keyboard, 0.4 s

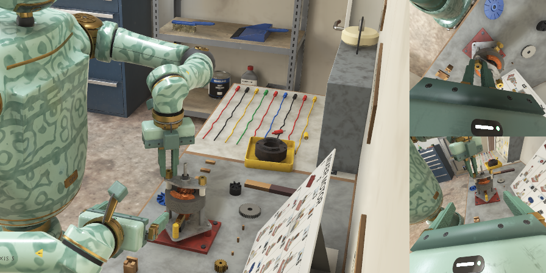R -120 612 854, 26 30 92, 96 0 -28, 110. L -69 654 1084, 0 100 -1, 97 0 25, 15. Base. Camera 823, 1 46 89, 100 -2 0

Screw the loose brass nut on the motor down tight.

L> e32 x5
